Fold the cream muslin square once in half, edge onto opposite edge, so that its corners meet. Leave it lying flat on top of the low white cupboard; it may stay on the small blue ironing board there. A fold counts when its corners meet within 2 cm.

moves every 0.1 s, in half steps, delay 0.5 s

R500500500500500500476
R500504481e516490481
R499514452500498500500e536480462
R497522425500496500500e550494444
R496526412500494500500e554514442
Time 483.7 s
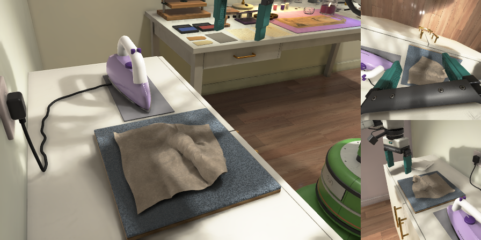C532 R532550422500600500576500435094e563509348

R497528406500494500500e558522442
R497530406500496500500
R497530406500496500500
R497532406500494500500
R497532406500494500500
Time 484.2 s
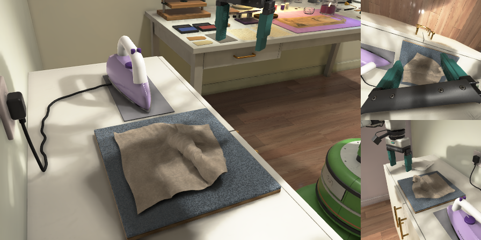C532 R531555408500600500578500437078e572508338

R496534407500494500500e553516468
R497536409
R497538409498496501500
R498542410498494501500
R497546413498494501500
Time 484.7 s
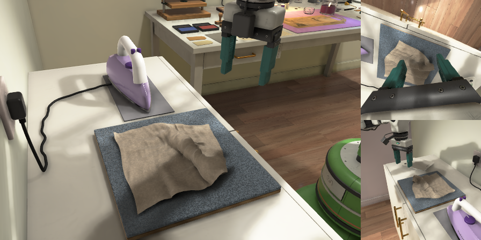C532 R530563383500600501581501441070e588516325

R496552428499496498500
R498554445499496498500e519522493
R499540468
hold
hold
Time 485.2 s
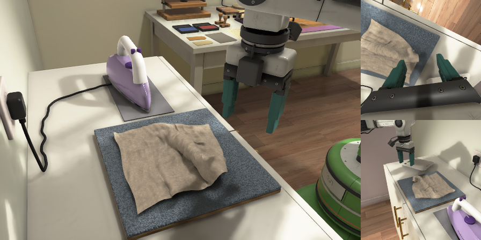C532 R530574359500600500583501445070e602522318

hold
hold
R500500500
R498500504500498500468
R490502518500494500500
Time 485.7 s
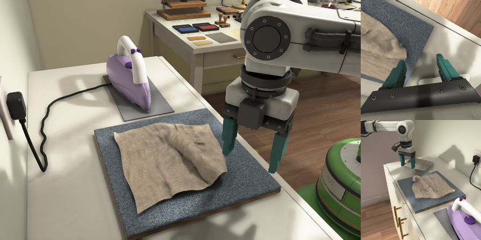C532 R530582351500600500584500446070e605526317

R483504534500490500500
R477508547500488500500
R474512550500484500500
R473522551500484500500
R475532548501484502500
R480544537501486502500e473518516
R488552523500488500500e482520513
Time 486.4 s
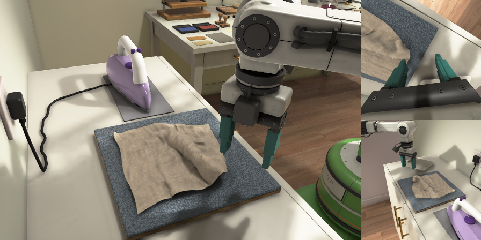C532 R527583356500600500587500451055e599527320

R495550510
R499544505
R501534502
R500524500
R500512500
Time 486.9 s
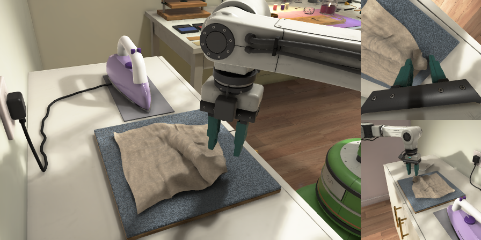C532 R521591367500600500593500463038e590532324

R500504500
hold
hold
R500498500500500500462
hold
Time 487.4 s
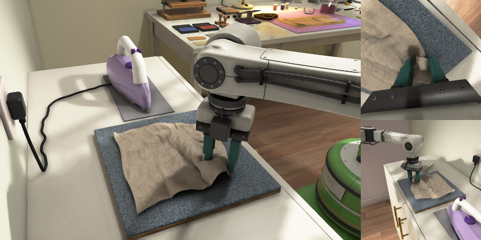C532 R520601368500600500594500465038e590537325

hold
hold
hold
hold
hold
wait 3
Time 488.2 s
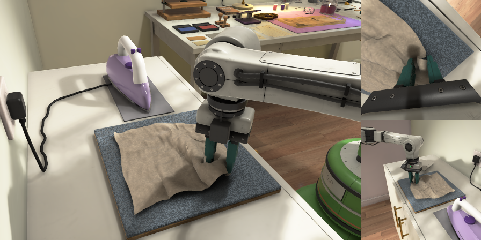C532 R520601368500600500594500465021e590537325

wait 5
R504496500
R510490501
R519486500
R528486500
R535488500
R538494501
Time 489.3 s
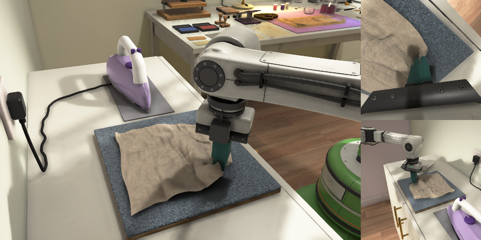C532 R520601368500600500594500465002e591537325

R539498500
R538502501
R533502501e525494487
R526502501e518494491
R516500500
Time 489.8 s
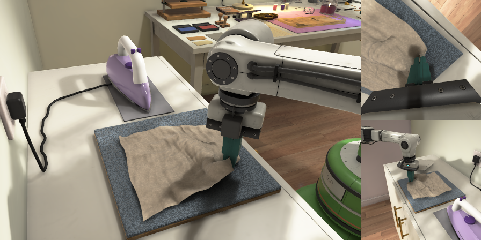C532 R527598369500600500594500465002e596536322

hold
hold
R500494500
R493468500
R484436500
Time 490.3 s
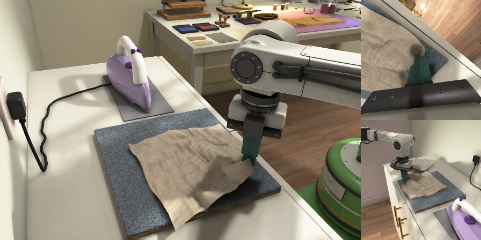C532 R535598369500600500594500465002e602535320

R478414502
R476406503e474446506
R478412502e476446507
R480428502e481454507
R489458502
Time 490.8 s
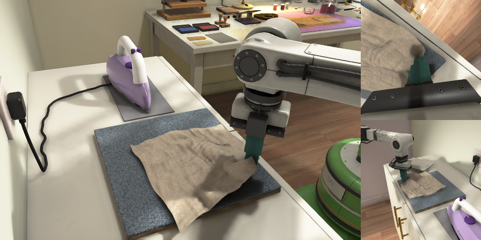C532 R535594369500600500594500465002e601532320

hold
hold
hold
hold
hold
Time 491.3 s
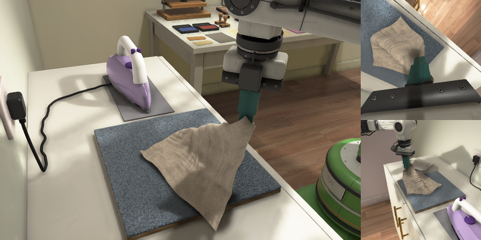C532 R529573369500600500594500465002e596521321

R489516497500504500500
R478534494500508500500
R474550495500510500500
R476558496498512501500
R481564495498512501500
R486564497500512500500e492532507
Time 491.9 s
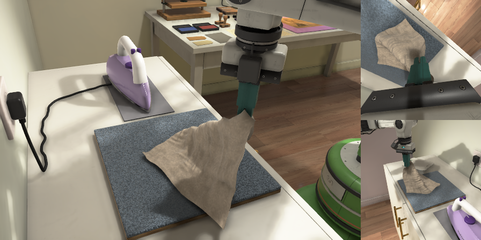C532 R528573369500600500593500464002e595521321

R491562496501512502500e498526504
R495558499501512502500
R497546499500508500500
R497536499
R500518500
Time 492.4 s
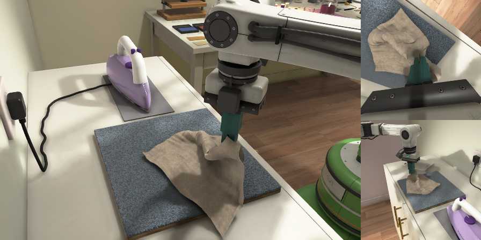C532 R522589367501600500589500455002e592530323

hold
hold
hold
R515492498500494500500
R527486495500488500500
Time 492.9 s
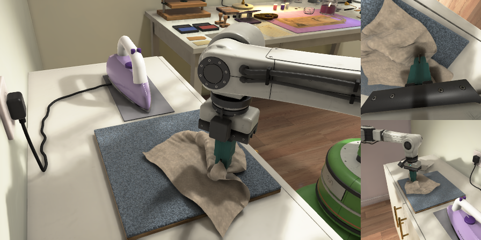C532 R521600367500600500586500449002e592536324

R540486492500484500500
R547492493500482500500
R550500494500482500500
R548508495500482500500e540504485
R539512495500488500500e533506489
R527512495500492500532e525506492
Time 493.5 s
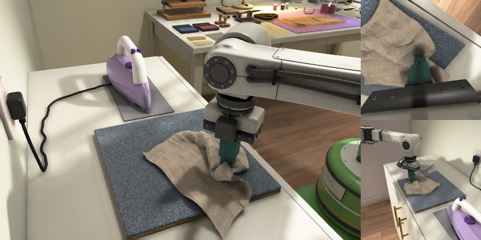C532 R525598366500600500589500454002e596535322

R515508498e511502496
hold
hold
hold
R500500500
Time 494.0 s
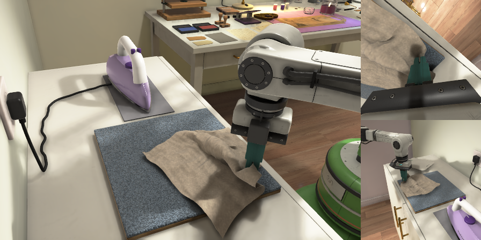C532 R537599365499600500594501467002e606537318

hold
hold
hold
hold
R498470501500496500500
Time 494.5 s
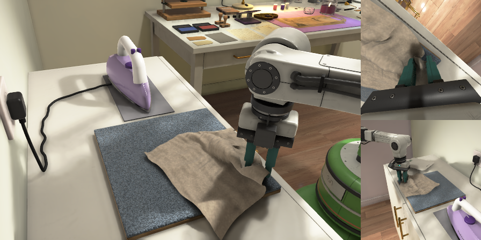C532 R538600364500600500595500469034e606537318

R490440503500492500500
R467428508500490500500
R442436512500488500500
R420454518500486500500e423472532
R407474523500486500500e418474538
R401490525500486500500
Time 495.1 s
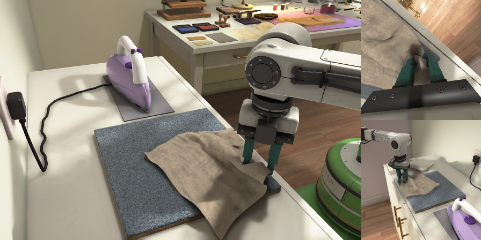C532 R537594365500600500596500471034e605534318

R399498523500486500500
R399504523500486500500
R401512522501486502500
R401518522499486503500e428498566
R406522522498486501500
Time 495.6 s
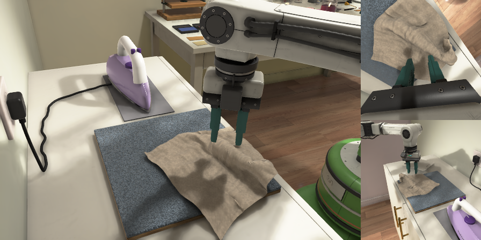C532 R516584369500600500599500483034e587527326

R422528518498490501500
R444532512499494503500
R470522504499496503500
hold
hold
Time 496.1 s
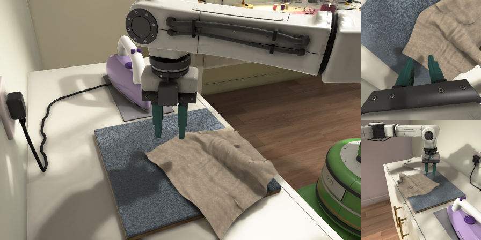C532 R490587375501600500600499496034e566527343

hold
hold
R500514500
R498528501
R499536503499500498500
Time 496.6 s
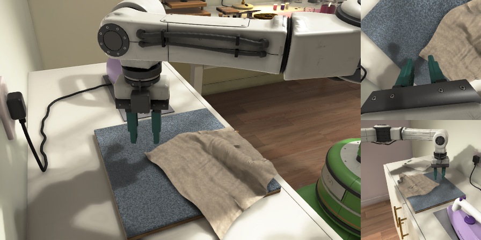C532 R483591377500600500600500499034e561530350

R501536502
R501536502
R500530500502500499500
R501524502
R500516500
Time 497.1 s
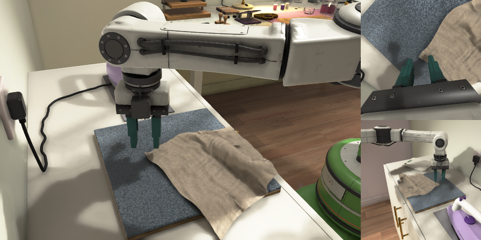C532 R483596377500600500600500499034e561533351

R500508500
hold
hold
R500506500500500500466
R500504500
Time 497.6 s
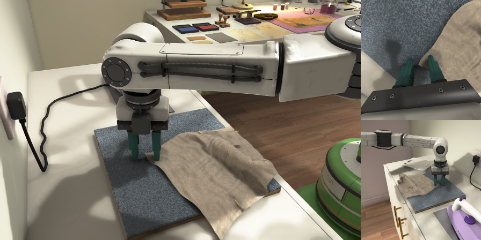C532 R483603377501600500600499499034e560536352

hold
hold
hold
hold
hold
hold
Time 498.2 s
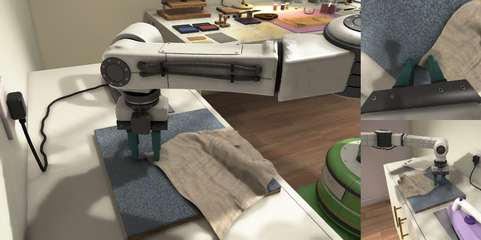C532 R483603377502600500600498499034e560536353

hold
hold
R491498505499504503500
R480492510499510503500
R467488520499516503500
